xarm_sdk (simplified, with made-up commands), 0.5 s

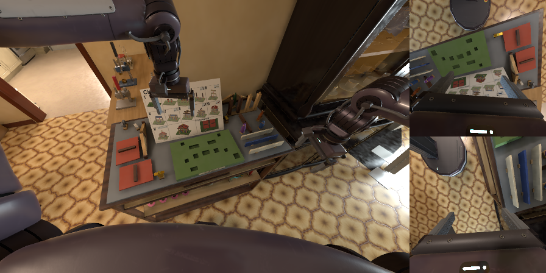R 427 -375 199, 0 3 -100, 99 14 0, 110. L 493 136 338, 0 0 -100, 0 100 0, 110. Base. Head 4 52. Camera 131 4 673, 61 5 -79, 7 -100 0
right.set_servo_cartesian([426.6, -374.9, 199.2, 179.8, -1.6, 98.0])
right.set_gripper_position(850)
left.set_servo_cartesian([493.3, 136.0, 338.3, 179.9, -0.1, 180.0])
left.set_gripper_position(850)
base.move(0.0, 0.0, 0.0)
head.move(4.3, 52.2)

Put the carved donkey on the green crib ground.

right.set_servo_cartesian([428.2, -380.3, 203.3, 180.0, 0.0, 100.0])
left.set_servo_cartesian([493.5, 136.1, 338.0, 180.0, -0.1, 180.0])
